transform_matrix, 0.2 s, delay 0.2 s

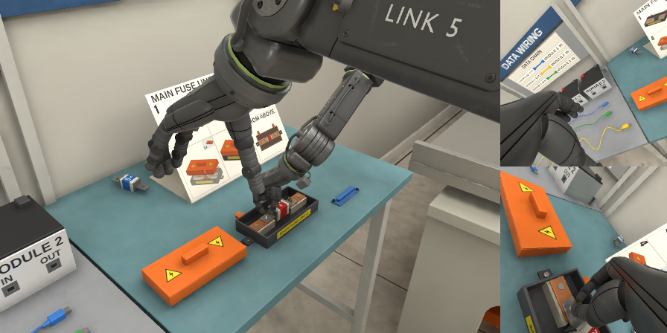R 528 -31 59, -1 -1 -100, 97 23 -1, 0, tips 13 32 104, 13 49 105, 6 38 53, -9 35 47, -18 35 43. L 399 378 425, 0 0 -100, -100 0 0, 81, tips 13 10 103, 18 -89 104, 3 -90 105, -11 -90 102, -24 -88 86. Base. Camera 198 680 648, 40 -76 -51, -89 -46 -1
right matrix: -0.227 0.974 -0.009 0.528 0.974 0.227 -0.006 -0.031 -0.003 -0.010 -1.000 0.059; gripper: 0.000; thumb: 0.013 0.032 0.104; index: 0.013 0.049 0.105; middle: 0.006 0.038 0.053; ring: -0.009 0.035 0.047; little: -0.018 0.035 0.043
left matrix: 0.000 -1.000 -0.003 0.399 -1.000 0.000 -0.002 0.378 0.002 0.003 -1.000 0.425; gripper: 0.081; thumb: 0.013 0.010 0.103; index: 0.018 -0.089 0.104; middle: 0.003 -0.090 0.105; ring: -0.011 -0.090 0.102; little: -0.024 -0.088 0.086
base: 0.000 0.000 0.000

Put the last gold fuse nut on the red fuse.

right matrix: -0.228 0.974 0.001 0.528 0.974 0.228 -0.003 -0.032 -0.003 0.001 -1.000 0.056; thumb: 0.014 0.043 0.100; index: 0.015 0.037 0.101
left matrix: 0.000 -1.000 -0.001 0.399 -1.000 0.000 -0.001 0.377 0.001 0.001 -1.000 0.425
